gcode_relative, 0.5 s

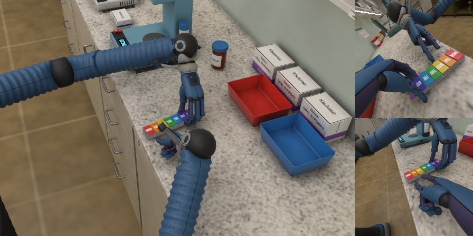R 689 -4 19, -66 29 -69, 60 76 -26, 0, tips 33 101 116, 25 160 112, 6 31 67, -8 29 61. L 852 131 21, -17 -3 -98, -9 100 -2, 43, tips 15 -12 145, 23 -71 142, 6 -70 142, -11 -69 138. Camera 432 -822 978, 28 68 -68, 93 -37 1

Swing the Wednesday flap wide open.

T1 G91 G1 X-1.1 Y6.6 Z10.1
T1 M100 (index) 6.8 2.0 -4.0
T2 G91 G1 X0.0 Y0.1 Z0.0 A0.0 B0.0 C0.0 S28.4
T2 M100 (index) 1.0 -1.2 0.2
T2 M100 (middle) -0.7 -1.3 0.7
